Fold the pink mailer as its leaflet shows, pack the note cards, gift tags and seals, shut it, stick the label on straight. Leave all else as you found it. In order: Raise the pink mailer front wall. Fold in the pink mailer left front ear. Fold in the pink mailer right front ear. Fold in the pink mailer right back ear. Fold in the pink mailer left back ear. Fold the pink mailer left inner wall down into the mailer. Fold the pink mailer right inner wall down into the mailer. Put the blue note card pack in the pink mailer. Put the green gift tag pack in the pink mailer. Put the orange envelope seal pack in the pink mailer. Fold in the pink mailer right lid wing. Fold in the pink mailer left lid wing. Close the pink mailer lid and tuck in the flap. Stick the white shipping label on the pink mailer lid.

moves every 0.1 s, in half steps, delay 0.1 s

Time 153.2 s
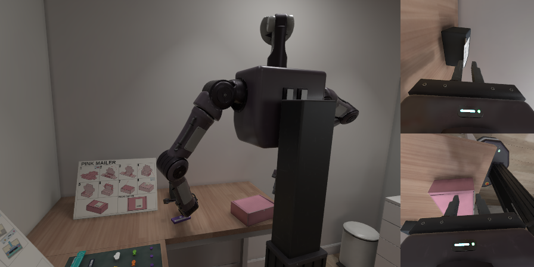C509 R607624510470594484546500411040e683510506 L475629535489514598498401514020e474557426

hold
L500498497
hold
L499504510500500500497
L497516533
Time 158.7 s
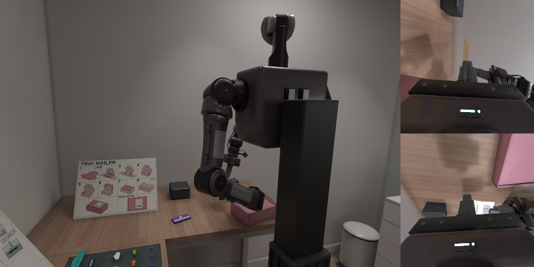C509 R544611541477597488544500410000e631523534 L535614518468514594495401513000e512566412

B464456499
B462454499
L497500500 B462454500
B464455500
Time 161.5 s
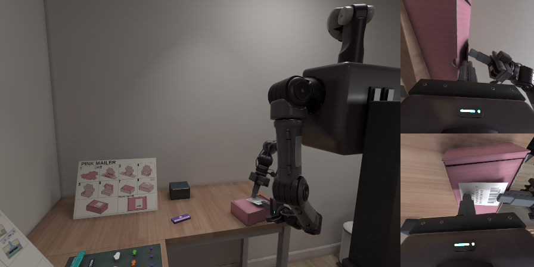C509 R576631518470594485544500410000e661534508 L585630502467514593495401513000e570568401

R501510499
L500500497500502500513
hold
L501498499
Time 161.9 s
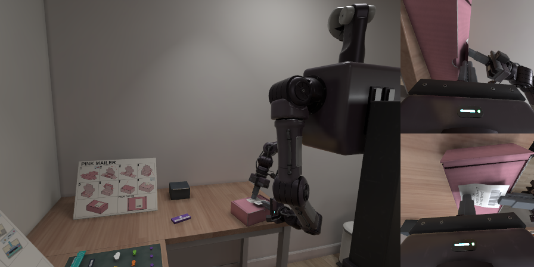C509 R576633518469594485544500410000e661534508 L584630502468514594495401513000e570568401

hold
L501498499
hold
hold
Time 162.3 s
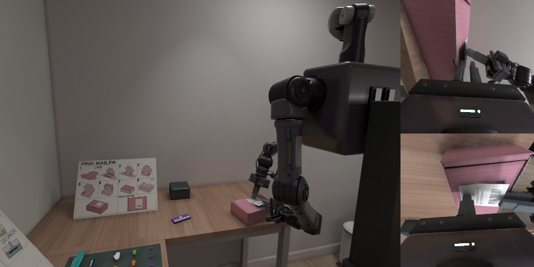C509 R576633518470594485544500410000e661534508 L584630502468514594495401513013e570568400

L501498499
L501494499500500500504
hold
L500498497
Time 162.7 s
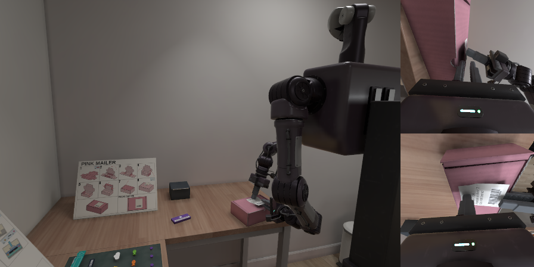C509 R576633518470594485544500410000e661534508 L585629502468514594495401513013e569568400

L503498484
L507498471
L511498464
L513496458500500500533
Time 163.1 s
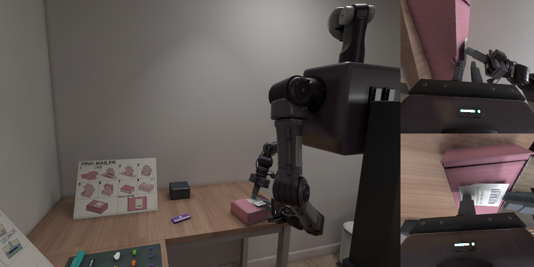C509 R576633518469594485544500410000e661534508 L586629497468514594495401513017e570567397

L519484447
L523480429e504484442
L528478415e509476425
L522464431e509476433
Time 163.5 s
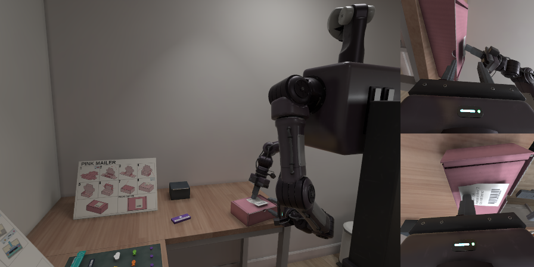C509 R576633518469594485544500410000e661534508 L590625485468514594495401513050e571563385

L512478460e505484462
L502492489
L499498501
hold
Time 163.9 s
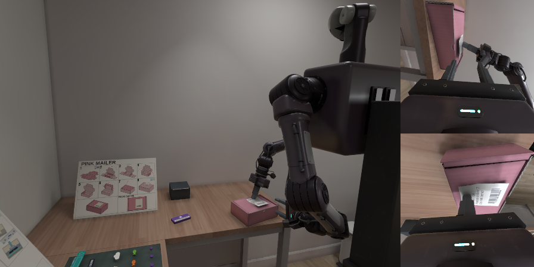C509 R576633518469594485544500410000e660534508 L593621478468514594495401513050e571561380

hold
hold
R504496493
R508488488
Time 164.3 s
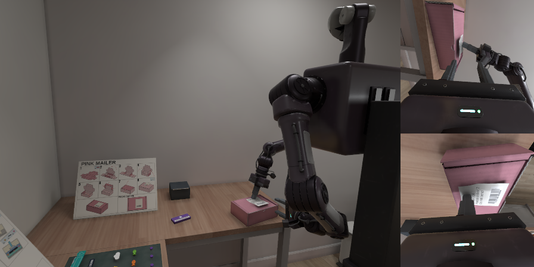C509 R577633518470594485544500410000e661534508 L593621478468514594495401513050e571561380

R512486478
R515494468
R513508474
R505518488
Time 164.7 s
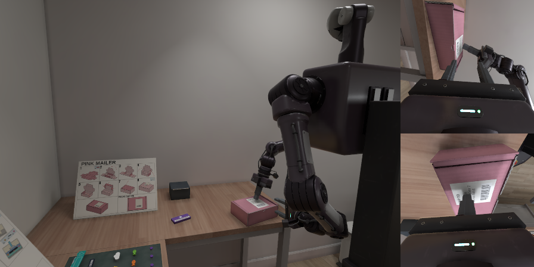C509 R579632513470594485544500410000e665535508 L593621478468514594495401513050e571561380

R501514499
hold
R501496496
R504488490
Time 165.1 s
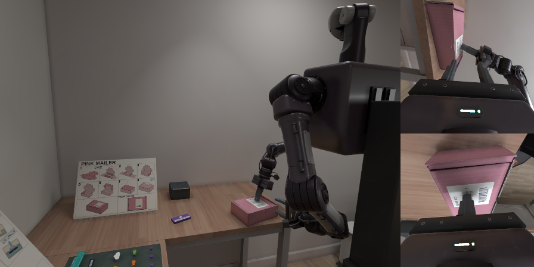C509 R579633512470594485544500410000e665536508 L593621478468514594495401513050e571561380

R509486478
R515494468e524498503
R513508474
R505518491
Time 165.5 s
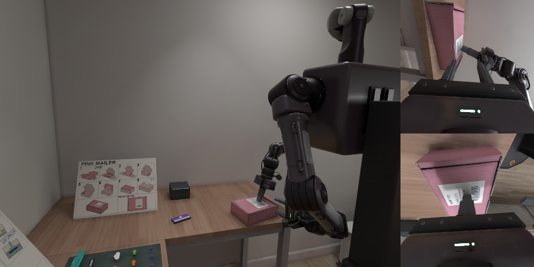C509 R582632508470594485544500410000e669536508 L593621478468514594495401513050e571561380

hold
hold
R501496496
R504486490
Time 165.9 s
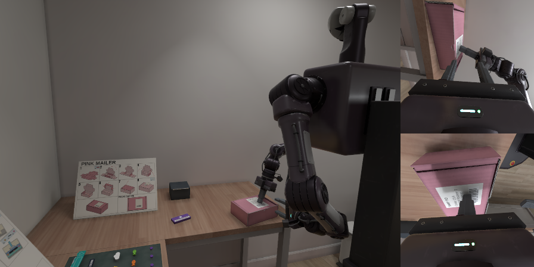C509 R582633507470594485544500410000e669536508 L593621478468514594495401513050e571561380

R510486477
R517496467
R513510474
R504518490
